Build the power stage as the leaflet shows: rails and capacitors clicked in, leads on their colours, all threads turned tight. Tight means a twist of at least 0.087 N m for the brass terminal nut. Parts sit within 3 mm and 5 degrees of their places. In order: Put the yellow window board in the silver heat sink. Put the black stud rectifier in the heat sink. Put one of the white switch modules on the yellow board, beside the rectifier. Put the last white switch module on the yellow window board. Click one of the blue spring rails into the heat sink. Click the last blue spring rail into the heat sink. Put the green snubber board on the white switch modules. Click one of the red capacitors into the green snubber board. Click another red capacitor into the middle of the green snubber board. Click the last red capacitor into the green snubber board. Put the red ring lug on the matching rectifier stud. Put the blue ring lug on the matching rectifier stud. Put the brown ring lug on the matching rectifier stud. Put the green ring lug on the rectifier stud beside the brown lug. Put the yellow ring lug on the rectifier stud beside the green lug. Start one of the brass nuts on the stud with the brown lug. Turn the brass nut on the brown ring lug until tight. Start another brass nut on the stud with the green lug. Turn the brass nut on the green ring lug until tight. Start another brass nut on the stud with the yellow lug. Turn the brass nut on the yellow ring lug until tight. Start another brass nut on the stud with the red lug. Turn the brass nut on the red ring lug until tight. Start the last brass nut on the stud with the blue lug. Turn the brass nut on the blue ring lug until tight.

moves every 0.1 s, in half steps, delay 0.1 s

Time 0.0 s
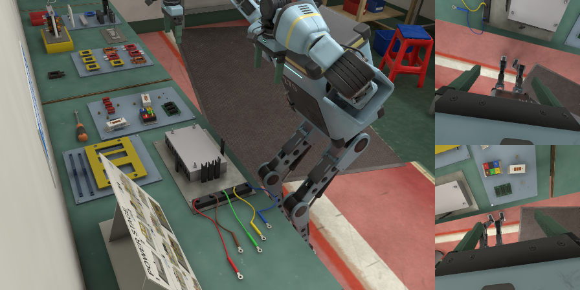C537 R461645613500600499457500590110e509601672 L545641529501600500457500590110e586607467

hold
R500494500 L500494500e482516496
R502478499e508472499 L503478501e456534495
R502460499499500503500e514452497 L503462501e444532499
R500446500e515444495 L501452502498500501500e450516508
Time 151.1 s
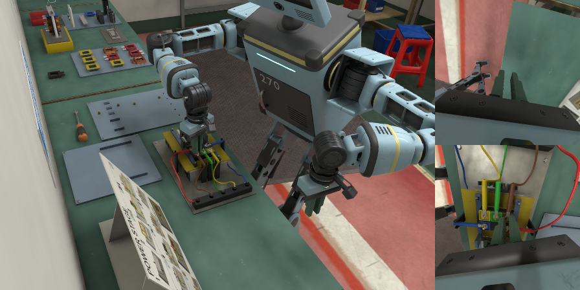C537 R489703506499600499417499444009e454643575 L571693429500600500409500459015e648633436

R500500500499614498500
R500500500499612498500
R500500500500612500500e500504500
R500500500500612500500
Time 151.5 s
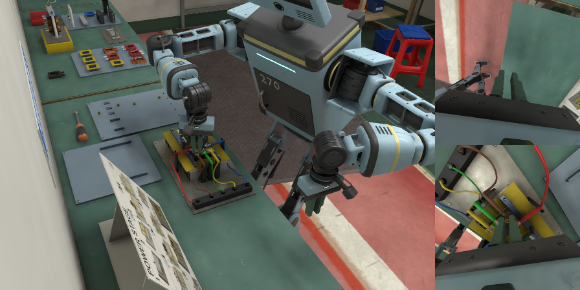C537 R489703506500600499404500526009e454644575 L571693429500600500409500459015e648634436

R500500500500612500500
R500500500500612500500e501506502
R502500499499614498500
R502500499499616498500
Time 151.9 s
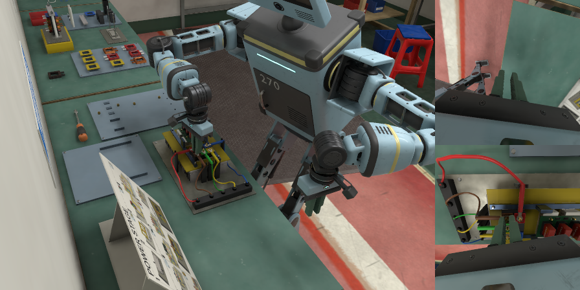C537 R489703506499600500456500590009e454646575 L571692429500600500409500459015e648633436

R500500500500618500500e499508503
R500500500500618500500
R500500500500610500500
R500500500498570501500
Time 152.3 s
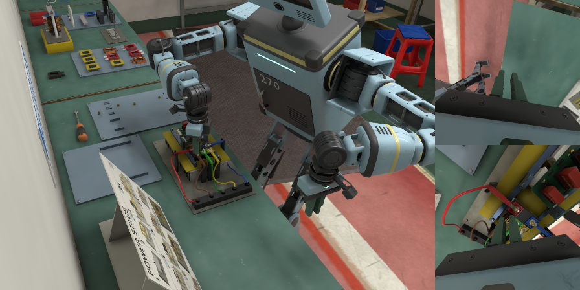C537 R489703506500600500541501591009e454648575 L571693429500600500409500459015e648634436

hold
R500500500500504500500
hold
R500500500500492500510e500492500
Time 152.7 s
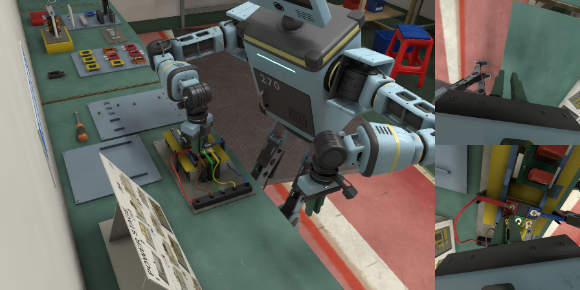C537 R489703506499600499559501581009e454649575 L571693429500600500409500459015e648634436

R500500500500450500505e499488498
R500500500500406500500
R500500500500386500500
R500498500500382500500e499488498
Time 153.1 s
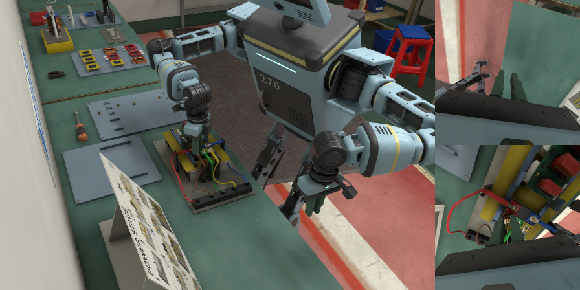C537 R489703506500600499516501599014e454647575 L571693429500600500409500459015e648634436

R500500500501380502500
R500500500501380502500
R500500500500382500500e499490498
R500500500500382500500
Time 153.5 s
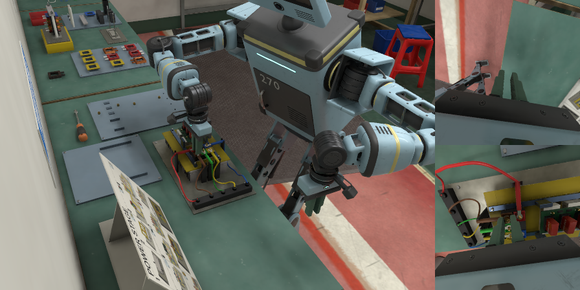C537 R489703506499600499432500574014e454644575 L571693429500600500409500459015e648634436

R500500500500384500500
R500500500500388500500e501492497
R500500500501388502500
R500500500501388502500
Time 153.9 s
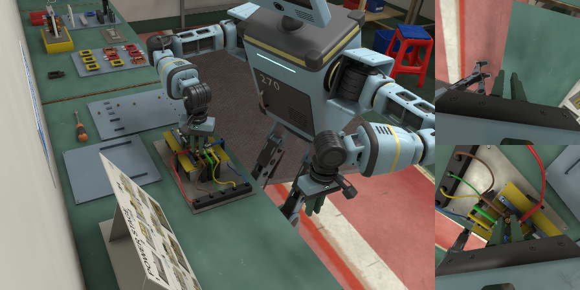C537 R489703506500600499400500496014e454643575 L571692429500600500409500459015e648633436

R500502500500386500500e499492498
R500500500500388500500
R500500500501388502500
R500498500501386502500e501492497
